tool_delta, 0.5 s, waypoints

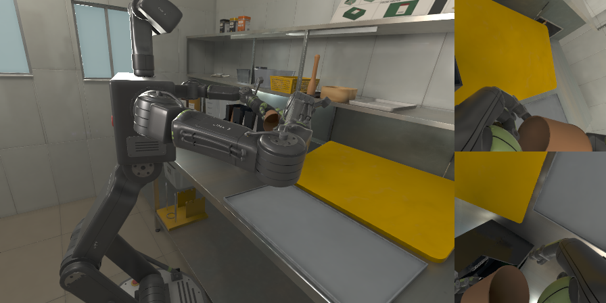R 212 221 887, -24 7 97, 26 97 -1, 96, tips 15 -13 123, 24 104 125, 6 106 126, -10 40 66, -22 39 59. L 203 222 1030, -1 17 -99, -91 -41 -6, 36, tips 15 -12 125, 15 -83 126, 6 -43 71, -10 -41 62, -21 -40 57. Base. Camera 512, 2 36 93, 100 -6 0

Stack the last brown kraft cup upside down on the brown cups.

R537485447484475482500t500500500i500501500m500500499r500500500l500500500 L557549449509466505498t501498500i500501500m500500501r500500501l500500500 B500500500
